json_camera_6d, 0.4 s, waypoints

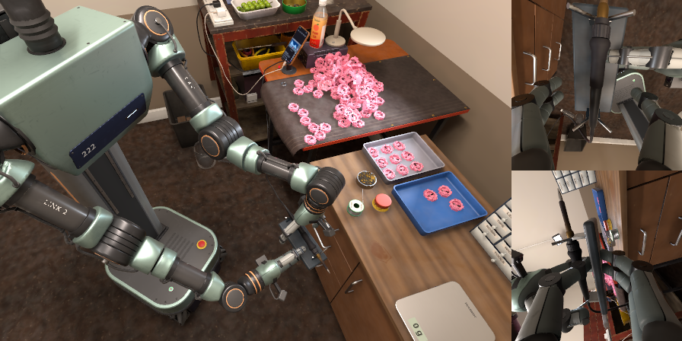R 132 235 872, 83 -40 39, -17 47 86, 6, tips 0 -12 145, 12 11 146, -12 13 146. L 127 175 876, -15 59 79, -83 37 -43, 101, tips 0 60 146, 12 -58 147, -12 -58 147. Camera 1605, -1 -62 -79
{"right": {"position": [0.132, 0.235, 0.872], "rotation": [0.529, 0.784, -0.323, -0.174, 0.473, 0.864], "gripper": 0.006, "thumb": [0.000, -0.012, 0.145], "index": [0.012, 0.011, 0.146], "middle": [-0.012, 0.013, 0.146]}, "left": {"position": [0.127, 0.175, 0.876], "rotation": [0.545, 0.718, -0.432, -0.825, 0.368, -0.428], "gripper": 0.101, "thumb": [0.000, 0.060, 0.146], "index": [0.012, -0.058, 0.147], "middle": [-0.012, -0.058, 0.147]}}

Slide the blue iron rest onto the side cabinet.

{"right": {"position": [0.131, 0.234, 0.871], "rotation": [0.530, 0.786, -0.320, -0.173, 0.469, 0.866], "gripper": 0.000, "thumb": [0.000, 0.009, 0.133], "index": [0.012, -0.005, 0.139], "middle": [-0.012, -0.008, 0.137]}, "left": {"position": [0.132, 0.191, 0.879], "rotation": [0.536, 0.720, -0.440, -0.838, 0.395, -0.376], "gripper": 0.088, "thumb": [0.000, 0.058, 0.146], "index": [0.012, -0.050, 0.147], "middle": [-0.012, -0.050, 0.147]}}
